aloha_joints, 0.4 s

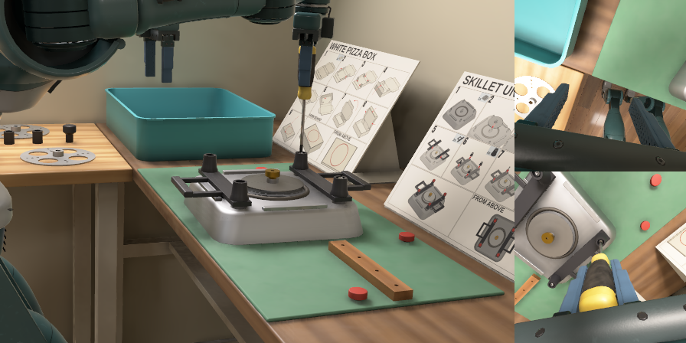R joints 95 -1 -83 47 -91 99 87, 573 -1 1043, 0 0 -100, 64 77 0, 29. L joints 90 67 -81 116 -86 97 -132, 401 296 1011, 1 -1 -100, 0 -100 1, 80. Torso joints 399. Base. Camera -233 -1226 1241, 49 84 -25, 87 -49 6
[1.570, 1.177, -1.419, 2.024, -1.509, 1.691, -2.295, 0.73, 1.663, -0.012, -1.445, 0.813, -1.588, 1.728, 1.521, 0.26, 0.399, 0.000, 0.000, 0.000]

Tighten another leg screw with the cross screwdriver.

[1.569, 1.177, -1.419, 2.024, -1.509, 1.691, -2.295, 0.73, 1.668, -0.009, -1.453, 0.814, -1.582, 1.726, 0.548, 0.00, 0.399, 0.000, 0.000, -0.001]
